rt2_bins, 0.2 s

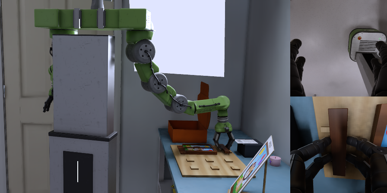R 423 -619 36, 3 -10 -99, -27 96 -11, 24, tips 18 -20 146, 18 20 146, -18 20 146, -18 -20 146. L 355 393 188, 0 0 -100, 0 -100 0, 126, tips 18 74 147, 18 -74 147, -18 -74 147, -18 74 147. Base. Camera -1335 -558 560, 96 22 -14, 23 -97 3

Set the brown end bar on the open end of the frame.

0 128 127 129 137 130 128 236 128 128 128 128 128 128 128 128 128 128 128 128 128 128 128 128 128 128 0 128 128 128 128 128 128 128 128 128 128 128 128 128 128 128
